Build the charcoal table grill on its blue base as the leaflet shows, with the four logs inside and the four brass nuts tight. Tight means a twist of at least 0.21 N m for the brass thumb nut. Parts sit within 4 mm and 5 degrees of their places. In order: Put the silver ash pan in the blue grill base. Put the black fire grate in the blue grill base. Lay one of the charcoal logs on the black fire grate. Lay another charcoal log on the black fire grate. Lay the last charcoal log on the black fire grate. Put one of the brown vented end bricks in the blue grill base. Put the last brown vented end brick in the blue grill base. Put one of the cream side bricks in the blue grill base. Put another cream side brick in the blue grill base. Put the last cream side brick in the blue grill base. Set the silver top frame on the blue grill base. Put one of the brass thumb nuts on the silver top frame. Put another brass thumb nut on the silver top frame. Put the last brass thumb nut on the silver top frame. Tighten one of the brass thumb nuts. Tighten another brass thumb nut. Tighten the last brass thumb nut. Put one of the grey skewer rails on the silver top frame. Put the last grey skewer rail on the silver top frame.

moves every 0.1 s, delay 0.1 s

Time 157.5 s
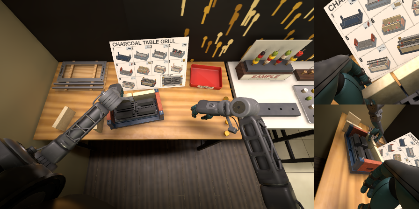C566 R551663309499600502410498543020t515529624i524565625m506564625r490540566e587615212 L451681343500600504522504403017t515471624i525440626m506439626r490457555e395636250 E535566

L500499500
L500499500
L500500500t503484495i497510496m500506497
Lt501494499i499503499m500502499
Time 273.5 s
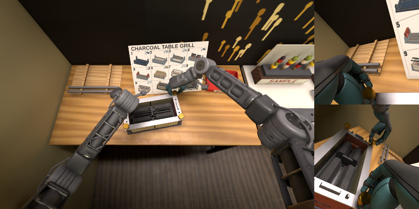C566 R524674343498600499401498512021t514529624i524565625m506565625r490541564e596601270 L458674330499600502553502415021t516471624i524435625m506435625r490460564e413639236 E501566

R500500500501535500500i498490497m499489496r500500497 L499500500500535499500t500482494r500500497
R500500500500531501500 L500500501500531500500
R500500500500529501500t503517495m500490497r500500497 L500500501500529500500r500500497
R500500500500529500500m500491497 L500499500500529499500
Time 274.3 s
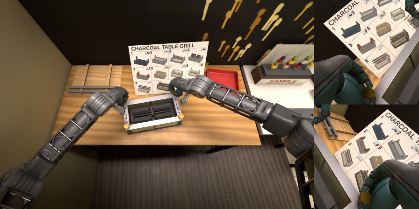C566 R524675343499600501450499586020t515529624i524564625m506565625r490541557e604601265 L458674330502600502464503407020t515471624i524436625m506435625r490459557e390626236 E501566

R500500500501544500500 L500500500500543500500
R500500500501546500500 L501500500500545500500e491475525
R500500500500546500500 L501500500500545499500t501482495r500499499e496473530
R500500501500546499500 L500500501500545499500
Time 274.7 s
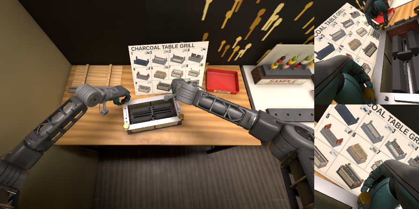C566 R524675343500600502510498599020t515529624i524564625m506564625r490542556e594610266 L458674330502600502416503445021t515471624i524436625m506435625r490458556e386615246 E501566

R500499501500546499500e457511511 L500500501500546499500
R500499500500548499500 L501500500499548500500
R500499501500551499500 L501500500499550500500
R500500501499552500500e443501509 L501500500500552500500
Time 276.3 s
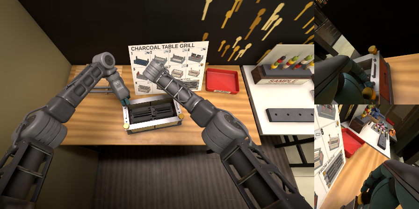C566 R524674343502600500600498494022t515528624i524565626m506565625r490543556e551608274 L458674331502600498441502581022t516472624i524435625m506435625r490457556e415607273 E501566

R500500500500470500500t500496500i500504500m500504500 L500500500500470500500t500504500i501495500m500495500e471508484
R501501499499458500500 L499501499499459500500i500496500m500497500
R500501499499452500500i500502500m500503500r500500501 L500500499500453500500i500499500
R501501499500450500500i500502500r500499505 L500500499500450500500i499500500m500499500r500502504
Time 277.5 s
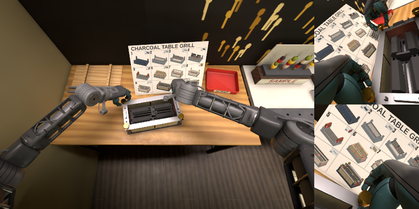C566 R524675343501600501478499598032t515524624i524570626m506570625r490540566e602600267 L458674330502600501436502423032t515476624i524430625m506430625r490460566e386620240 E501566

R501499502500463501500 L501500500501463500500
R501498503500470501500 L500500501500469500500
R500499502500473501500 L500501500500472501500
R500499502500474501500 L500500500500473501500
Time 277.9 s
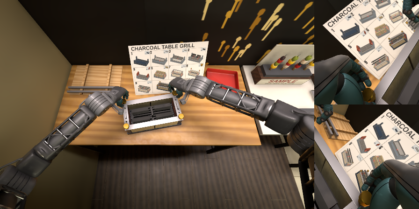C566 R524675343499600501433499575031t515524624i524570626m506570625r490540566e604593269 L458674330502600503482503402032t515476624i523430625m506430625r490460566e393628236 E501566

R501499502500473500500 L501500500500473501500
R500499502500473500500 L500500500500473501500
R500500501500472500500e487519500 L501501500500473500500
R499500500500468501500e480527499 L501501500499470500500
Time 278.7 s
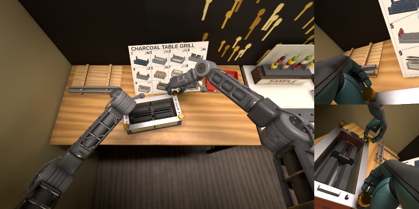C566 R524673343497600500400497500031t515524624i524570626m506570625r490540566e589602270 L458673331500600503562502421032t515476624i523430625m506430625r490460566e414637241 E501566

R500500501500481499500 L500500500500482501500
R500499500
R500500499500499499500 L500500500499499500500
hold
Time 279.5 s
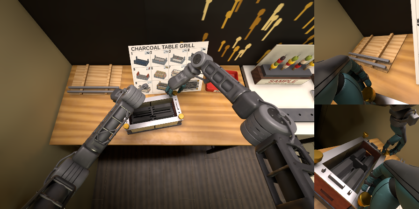C566 R524673343497600499405497469027t515526624i524567626m506568626r490540566e577600275 L458673331499600502582502443027t516474624i523432625m506432625r490460566e424638244 E501566

R500500501500504500500t500499500i500494500m500495500 L500500500500503500500t499500500i500503500m500504500
R500500500500515500500i500499500m500494500 L500500500500515500500i500503501m500504501
R501500500500528500500t500504499i499497499m500498499 L500500500500528500500i500504500m500499500e468498490
R502501500500538500500t501513497i499494498m500497498r500500498e548503481 L500500499500537500500i500505500
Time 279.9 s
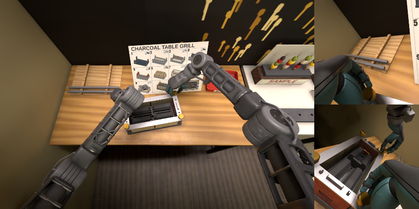C566 R524673343497600499401497483023t515525624i524564626m506563626r490540566e585602272 L458673331499600502573502432024t515474625i523435626m506435626r490460566e417638242 E501566

R501500500500543500500t502519495i498491497m500493496r500500497 L500500500500541500500t500495499i500502499m500504499
R501500499501541500500t502519495i498489497m500491496r500500497 L500500500500540499500t501487497i499505498m500508498r500499498
R501500500501536500500r500500497 L500500499500535499500t502481495i499508497m500510497r500500497
R501500500500533501500r500500497 L500500499500532499500t501481494i499509497r500500497e468484495
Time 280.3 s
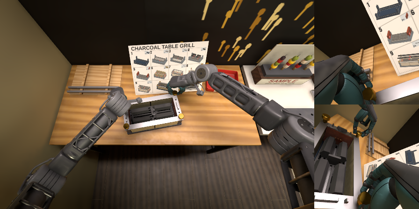C566 R524674343498600500405498532020t514528624i524564626m506564625r490540563e599602268 L458674331500600502533502406022t516473624i524436625m506436625r490460565e406636237 E501566

R500500499500532501500t503517495i498488496r500500497e512497494 L500500500500531499500m499509496r500500497
R500500499500531500500r500501497 L500500500500531499500r500500497
R500500499500531500500 L500500500500531499500r500500497
R500501499500532500500t504518495r500501498 L500500500500532500500t500483495r500500497
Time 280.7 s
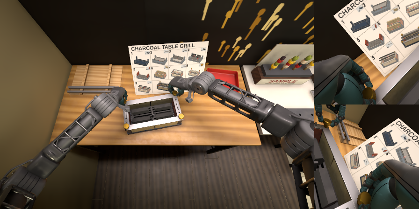C566 R524674343499600501430498571020t514529624i525563626m507564625r490541559e604601265 L458674330501600503487503401020t516471624i524436625m506436625r490460561e394629236 E501566

R500501499500537500500 L500500500500535500500
R500500500500541500500r500501498 L500500500500539499500r500499498
R500500500501543500500 L500500500500541499500e488475519
R499500500501543499500 L500500500500541500500
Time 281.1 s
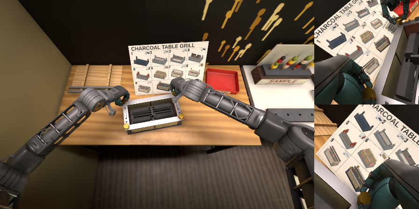C566 R524674343499600501482498598020t514528624i525563626m507564625r490542556e599609263 L458674330502600502435503424020t516471624i524436625m505436625r490459558e385617242 E501566

R499500500500543499500e467515507 L500500500500542500500t500482495r500499499
R500500500500546500500 L500501500499545500500
R500500500500549500500 L500501500499548500500
R499500501499551499500e448507511 L500500500499550499500t499483495r500499499
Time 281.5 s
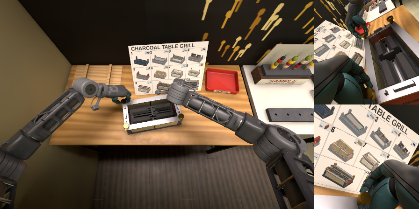C566 R524674343500600502537498593020t514528624i525563626m507563625r490542556e589614265 L458674330502600501405502469020t516471624i524436625m505437625r490458557e387614249 E501566

R499500501499552499500t505519495i498489497r500501500 L500501500500551500500
R499500501500552499500 L500501500500551500500
R500500501500551499500 L501500500500550500500e542482538
R499500500499546499500e446480511 L501500500499545501500
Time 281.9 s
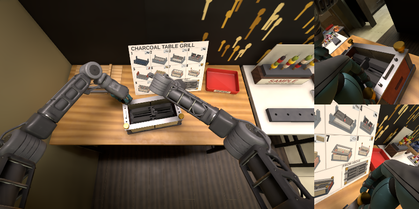C566 R524674344502600501594498535020t513528624i525562626m507563625r490543556e560615270 L458674330503600499412503548020t515471624i524436625m505436625r490457556e406609267 E501566

R499500500499538500500t507519494i498491497m499492497e456473513 L501500501500537501500
R499500500500522500500 L501500500500522501500
R499500500500508500500 L501500500500509501500
hold
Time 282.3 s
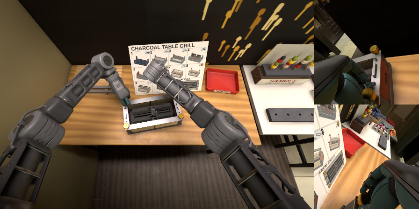C566 R524674343502600500600498492020t514528624i524563626m506564625r490543556e549608273 L458674330502600498441503581020t515471624i524437625m505436625r490457556e416606274 E501566

R500500500499500500500t507518494i498489496
Rt505514496i498491497m500494497 Lt500487496i499506498m500507497
R500500501499499500500t501505499i499497499m500498499 L500500500500499500500t500495499i500502499m500502499
R499499501499495500500t499499500i500501500m500501500e506497502 L500500500500495500500t500501500i500499500m500499500
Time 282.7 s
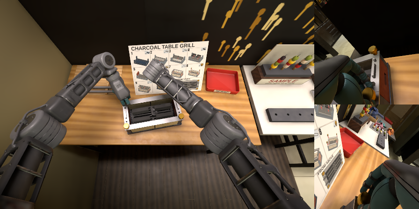C566 R524674343503600500600497491020t515528624i524563626m506563625r490543556e549608273 L458674330501600498442502581021t515472624i524437625m505436625r490457556e416606274 E501566

R499499501500482500500t500497500i500503500m500504500 L500500500500482500500t500503500i500497500m500497500
R500500500500467500500t500495500i500505500m500505500e543508500 L500500500500468500500t500504500i500495500m500495500
R500502497499456500500t501495500i500507500m500506500r500498504 L499501499500457500500m500496500
R500501498498451500500t501498500i500505500m501503500r500499505 L499501500500452500500m500497500r500501503
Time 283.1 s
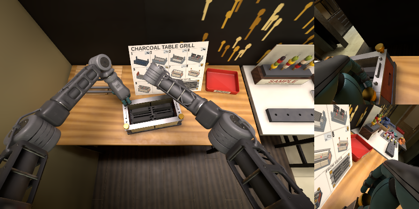C566 R524674344503600501597497524029t514524624i524568626m506568625r490543556e564610273 L458674330502600499419502558029t515476624i524432625m506432625r490457556e405610267 E501566

R500501498498450500500i500502500r500499505 L500500500500450499500r500501505e457509463
R500500499499450501500t500501500r500499505 L500499500501449499500m501499500r500501505
R500500500500450501500r500499505 L499500499501450499500i500499501r500501506
R501500500500451501500 L500501498500452499500r500501505e474505468
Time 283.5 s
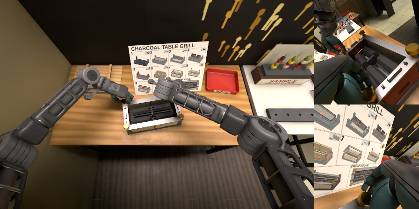C566 R524675343502600501556498583033t515523624i524571626m507571625r490541563e586609269 L458674330502600500401502489031t515477624i524431625m506430625r490458561e388613252 E501566

R501500500500453501500r500499502 L501500499500454499500r500501504e488516468
R501499501500455501500i500499499 L502499500501456500500e502529467
R501499501500456501500 L502500499501456500500e509530471
R500499501499456501500 L500501500500456500500
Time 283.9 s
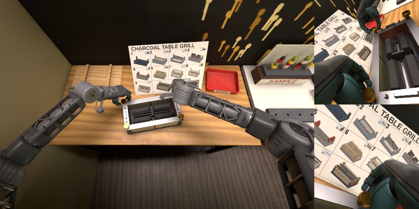C566 R524675343501600502491498600032t515523624i524570625m507571625r490540566e601603266 L458674330502600501428503431032t515477624i524430626m507430625r490460566e387622239 E501566

R500500501499458501500 L500500501501458500500
R501499502500465501500 L500500501501464501500
R501499502500470501500 L500500500500470501500
R500499503500472501500 L499500501500473501500
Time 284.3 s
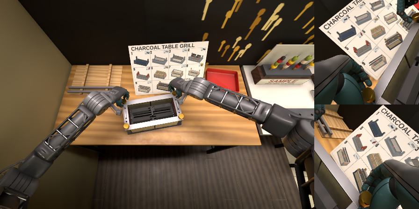C566 R524675343499600501439498579032t515523624i524570625m507571625r490540566e604596267 L458674330502600503476503403032t515477624i524430626m507430625r490460566e394630234 E501566

R500499503500473501500 L500501500500473501500
R500499501500473500500 L501501499500472500500
R500499501500472500500 L501501500500472500500
R500500501500470500500 L500500501500471501500
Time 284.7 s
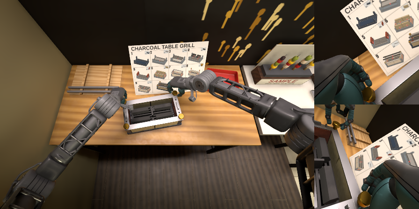C566 R524674343498600501413498550032t515523624i524570625m507571625r490540566e601596269 L458674330502600503516503401032t515477624i524430626m507430625r490460566e405636234 E501566

R499500500500465500500e474521505 L500500500499466501500
R499500500500459500500 L501500500499460501500
R500501500500458500500 L501500500500460501500
R500499502500462500500 L501500500500463501500e536500518
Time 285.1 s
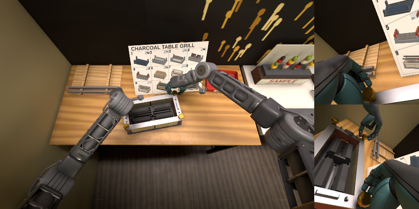C566 R524675343497600499400497499032t515523624i524570625m507571625r490540566e588602273 L458674330500600503563502422032t515477624i524430626m507430625r490460566e421641238 E501566

R500499500500474500500 L500500500499474501500
R499499500500488500500
hold
L501501500500500500500
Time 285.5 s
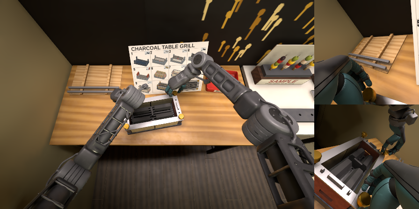C566 R524674343497600499405496469032t515523624i524570625m507571625r490540566e578601276 L458674330499600502583502444032t515477624i524430626m507430625r490460566e427640241 E501566

hold
Rt500502500i500499500m500498500 Lt500497500i499504500m500502500
Rt500504500i500497500m500495500 L499500500t500495500i499506500m500505500
Rt500504500m500495500 L499499500t500495500i500507500
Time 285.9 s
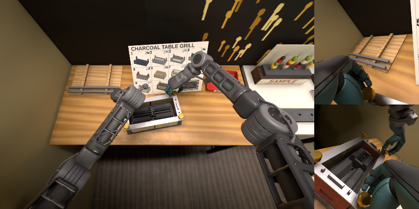C566 R524674343497600499405497469031t515523624i524570625m507570625r490540566e578601276 L458674331499600502583502445031t515476624i524431626m506430625r490460566e427640241 E501566

Rt500504500i500496500m500495500 L499499500500501500500t500495500i500506500m500505500
R500500500500502500500t500501500m500495500 L500500500500502500500t500501500i500502499m500505500
R500501500500512499500t500499500i500497501m500499500 L500500500500511500500t500498499i500503499m500501500
R501501500500525499500i500496500 L500500500500525500500t500490497i499506498m500502498r500500499
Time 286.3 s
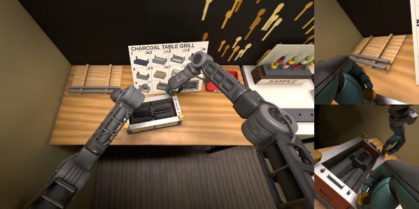C566 R524674344497600499404497471024t515526624i524565625m507564626r490540566e581601275 L458674331499600502582502442024t515474625i524436626m507436626r490460566e425640241 E501566

R501501499500535500500i500495500e546503483 L500501499500535500500t501484496i499509498m500505498r500500497e461496488
R501500499500541501500t500506499i499498499m500496499r500500499 L500500499500540500500m500506498
R501500500501541500500t501513497i498495498m499492497r500500497 L500500500500540500500t501483495i498510497r500500497
R501500500501537500500t502519495i498492497m499489496 L500500500500536499500t501482495i498511497m499507497r500500497
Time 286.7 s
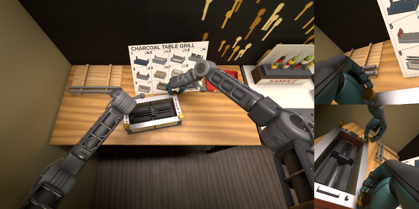C566 R524674343498600500403498522022t514527624i524564626m507564626r490540566e598601269 L458674331499600503543503410021t516472624i524437626m507436625r490460563e409638236 E501566

R501500500500533501500i498491497r500500497 L500500500500532499500t501481495m499508497
R501500500500531501500i499491497r500500497 L499500500500530499500r500500497e469484498
R500500500500530500500r500500497 L499500500500530500500t501481494
R500500500500530500500r500500497 L499501500500530500500r500499497
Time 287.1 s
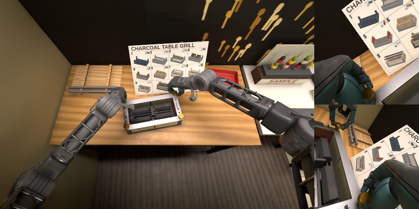C566 R524674343498600501424498564020t515528624i524564625m506563625r490540561e604598267 L458674330501600503498503400020t516471624i524437626m506436625r490460559e396631235 E501566

R500500499500530500500 L500501500500530500500
R500500499500534500500t502515496i498492498m500491497r500501497 L500501500500533499500
R500500500500540500500t502517495i498491497m500490496 L500501500499539499500i498511496r500499499
R500500500501544500500 L499501500499542500500
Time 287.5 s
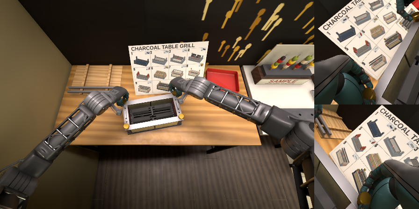C566 R524675343499600501454499589020t515528624i524564625m506563626r490540558e604602265 L458674330502600503459503409020t515472624i524437626m506436625r490459557e390626236 E501566

R500500500501544500500r500501499 L499501500500543500500e492478521
R500500500500544500500 L499501500500543500500
R500500500500546500500 L499501501500544500500
R500500500500548499500r500501499e456513510 L500501501499547500500r499499499
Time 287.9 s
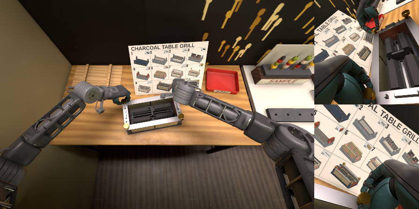C566 R524675343500600502523498597020t515528624i524563625m506563625r490542557e591612266 L458674330502600502410503456020t515471624i524437626m506436625r490458556e388616247 E501566

R499500501500550499500 L500501501499549500500
R499500501499551499500 L500501501500551500500
R499500500499552500500e442501509 L500501500500552500500
R500500501500552500500 L501501500499551500500
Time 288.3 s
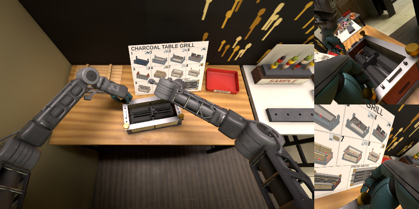C566 R524674344501600501576498565020t514527624i524563625m506563625r490543556e575615269 L458674330503600500401503517020t516471624i524437626m506436625r489457556e397614258 E501566

R499500500500548499500e443486509 L501500501499547501500e541480536
R499500500499541499500t504519495i499493498e450476511 L501500500500541501500
R499500500499527500500 L501500500500527501500
R499500500500512500500 L501500500499512501500
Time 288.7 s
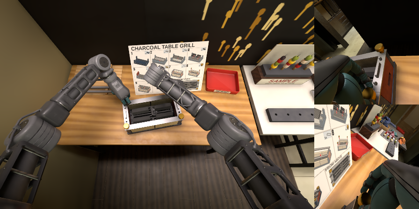C566 R524674344503600500600497497020t513528624i524562625m506563626r490543556e550608273 L458674330503600499437503578020t516471624i524437626m506436625r489457556e415606273 E501566

hold
Rt505518495
Rt505516495i499493498m499490496 Lt500483495i498510497m500507497
R499500500499499500500t502507498i499497499m500496498 L500500500500499501500t500492498i499505499m500503499
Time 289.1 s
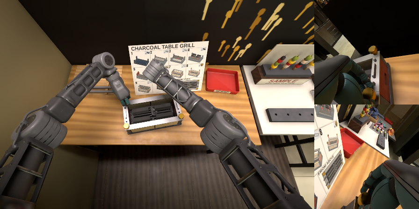C566 R524674344503600500600497492020t513528624i524563625m506564626r490543556e549608273 L458674331502600498441503581020t516471624i524437626m506436625r489457556e416606274 E501566

R499500500499497500500t499500500i500501500m500501500e504496502 L500500500500498500500t500501500i500499500m500499500
R499499501499486501500t499498500i500503500m500503500e521500503 L500501500500487500500t500502500i500497500m500497500
R500500500499471501500t500496500i500504500m500504500 L500501500500472500500t500504500i500496500m500496500
R500501498499459500500t501495500i500505500m500505499r500499503e552508498 L500501499500460500500t500505500i500493500m500495500r500501503
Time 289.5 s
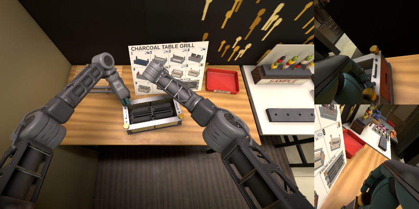C566 R524674344502600500600498506025t513526624i524565625m506567626r490543556e557609274 L458675331502600498431503573025t515474624i524434626m506434625r489457556e411609270 E501566

R500501498500452500500t502497500r500498506 L499500499500453500500t500503500i500495500r500501505
R501501499500450500500t502499500m500502500r500497506 L500499500500450500500t500501500i500498500r500501505
R500501499499450500500r500499506 L500499500501450499500r501501505e460507463
R500500499499450500500r500500504 L500500500501451499500r501501505
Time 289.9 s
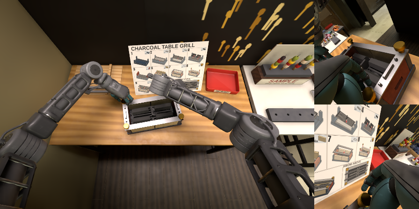C566 R524675343503600501573497568032t515523624i524570625m506571625r490540562e580609272 L458674330502600499401502514033t515477624i524429626m506430625r489458561e394613256 E501566

R500499500500451501500t500501500r500501503 L499500500500452499500r500501504
R501500500500453501500i500501500r500500502 L501500499500454499500e484513467
R500499501500455501500 L501500499501456500500r500501501e492518470
R501499501499457501500 L501500499501457500500
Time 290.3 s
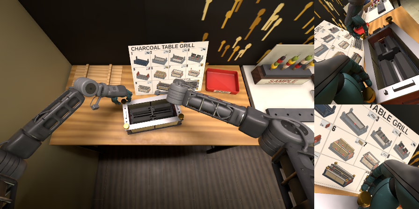C566 R524675343502600502520498598032t515523624i524570625m506571625r490540566e594605269 L458674330503600500411502455033t515477624i524429626m506430625r490459565e386616246 E501566

R500499501499457501500 L500499501501457500500
R500499502500457501500e516479500 L500500501500458500500e513521483
R501499503500462501500 L501500500500463500500
R501499503500469501500 L501500500501469500500
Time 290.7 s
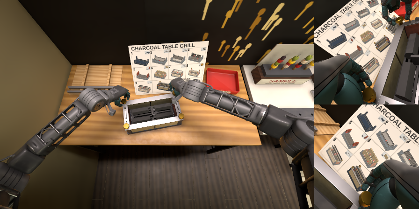C566 R524675343500600502452499587032t515524624i524571625m506571625r490540566e604596267 L458674330502600502459503409033t515477624i524429626m506430625r490460566e390625237 E501566

R500499502500473501500 L500500500501472500500
R500499502500474501500 L500501499500473500500
R501499502500474500500 L501501500499474501500
R500499502500473500500 L501501500499474501500
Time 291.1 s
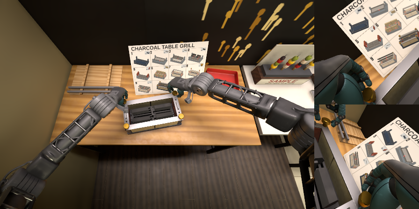C566 R524675343499600501424498565032t515524624i524571625m506571625r490540566e603593269 L458674330502600503494503400033t515477624i524429626m506430625r490460566e396631235 E501566

R500500500499473500500 L501500500500474500500
R499499500500470501500e482524501 L500500500500472500500
R499500501500464501500e471528502 L500501500500465501500
R500501500500459500500 L501501500500460501500
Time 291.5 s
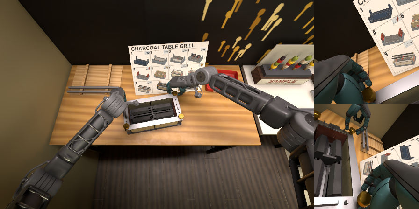C566 R524674344497600500403497524032t515524624i524571625m506571625r490540566e595602270 L458674330501600503539502408033t515477624i524429626m506430625r490460566e411638236 E501566

R500500500500459500500 L501500501500461501500e541506515
R500499501500464500500 L501499501499466501500
R500499501500478499500 L500500500499479501500
R500500500 L501500499500492500500
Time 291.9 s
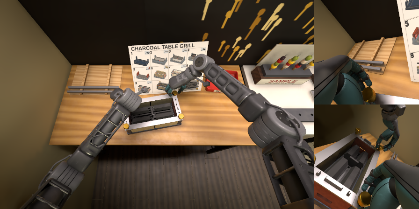C566 R524674343496600498404496471032t515524624i524571625m506571625r490540566e578601276 L458674331499600502580502440033t515477624i524429626m506430625r490460566e425640242 E501566

L500501499
hold
R501499501500500500500
hold
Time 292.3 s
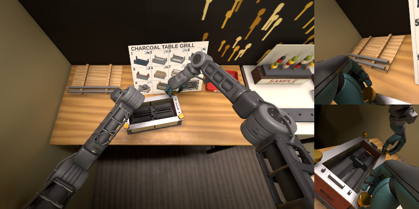C566 R524674343498600499405497468032t515524624i524571625m506571625r490540566e578601276 L458674331499600502582502443033t515477624i524429626m506430625r490460566e426640242 E501566

Rt500504500i500496500m500495500 Lt500495500i500507500m500505500
hold
Rt500504500i500496500m500495500 L499500500t500495500i499507499m500505500
R500500500500501500500t500503500i500496500m500495500 L499500500500501500500t500496500i499502499m500505500
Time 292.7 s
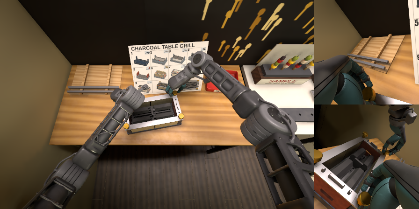C566 R524674343497600498405497468025t515527624i524567625m506566625r490540566e577601276 L458674331499600502582502442024t516473624i524435626m506434625r490460566e425640242 E501566

R500500500500509500500t500498500i500496500m500495500 L500500500500509500500t499500500m500505500
R500501500500523500500i499495500m500500499 L500500500500522500500t500496499i500503499m500501499
R500501500501534500500t501507498i499498499m500497498r500500499 L500500499500533500500t500489497i499507499m500503498r500499498e464496489
R501501500501540500500t501515497i499495498m500494497r500500497 L500500500500539500500t501485496i499508498m500504497r500500497
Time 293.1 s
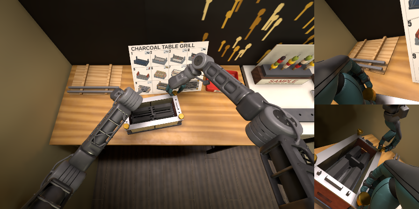C566 R524674343498600499401497489024t515525624i524564626m506564625r490540566e589603272 L458674331499600503568503427023t516473625i524436625m506436625r490460566e417639239 E501566

R501500500500542500500t502519495i498492497m500491497e540496483 L500500500500540500500t501485496i499509498m500506498r500500497
R501500499500538501500i498491497r500500497 L500500500500537500500t501483495i499509497m500507497r500500497
R500500499500534501500r500500497 L500500500500533499500t501482494i498510497r500500497
R500500499500532500500m499491496r500500497 L500500500500530499500r500500497
